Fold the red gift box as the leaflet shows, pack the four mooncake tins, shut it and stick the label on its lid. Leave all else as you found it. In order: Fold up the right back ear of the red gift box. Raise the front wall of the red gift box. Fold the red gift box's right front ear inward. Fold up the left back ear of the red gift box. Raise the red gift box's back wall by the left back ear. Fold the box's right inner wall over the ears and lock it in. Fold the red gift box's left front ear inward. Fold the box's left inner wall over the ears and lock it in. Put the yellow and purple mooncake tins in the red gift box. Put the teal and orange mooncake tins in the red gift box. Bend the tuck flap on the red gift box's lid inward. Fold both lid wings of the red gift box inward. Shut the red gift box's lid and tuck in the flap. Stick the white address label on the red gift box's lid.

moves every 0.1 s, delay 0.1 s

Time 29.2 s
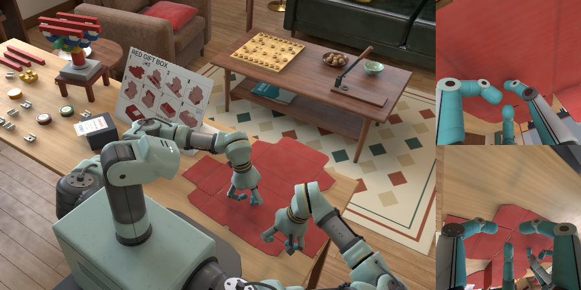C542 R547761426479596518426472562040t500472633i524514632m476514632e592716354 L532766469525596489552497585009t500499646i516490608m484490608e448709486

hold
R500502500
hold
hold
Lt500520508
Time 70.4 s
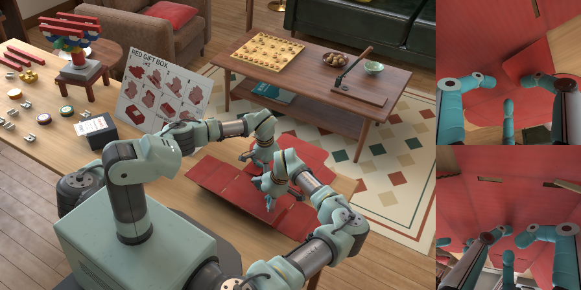C542 R545767473487595527411500455010t500500646i517509608m484509608e577703392 L549768505516598508421508561044t500530631i527485632m474485632e475704474

L501504498
L497499500t500500502
L491489504500500500500
L485479509
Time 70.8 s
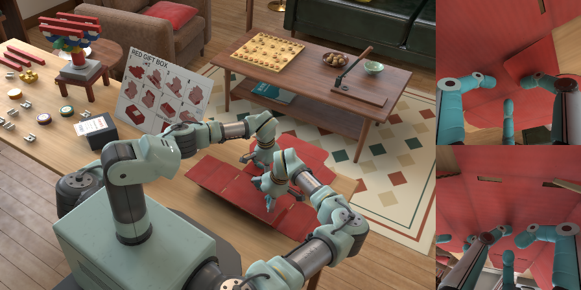C542 R545766473487595527411500455010t500501646i517509608m484509608e577703392 L549768505516598508422508561044t500530632i527485632m474485632e474704475

L481471513t500500502e483489514
L478475516500500500500t500494500i496502500m504503500
L475486520t500494500
L471498524499500501500t500494499i496502500
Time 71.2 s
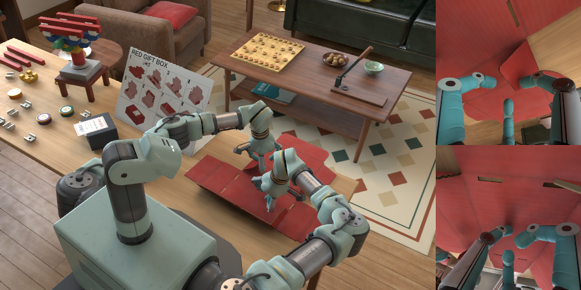C542 R545766473487595527411500455010t500501646i517509608m484509608e577703392 L542760511516598508421507561038t500526633i524486632m476486632e467700480

L470503526498500500500t500496500i496503500m504502500
L474504522498500500500i496503500m504502500
L484502513t500500499i498502499m503501499
Lt500494496i490505494m510506494
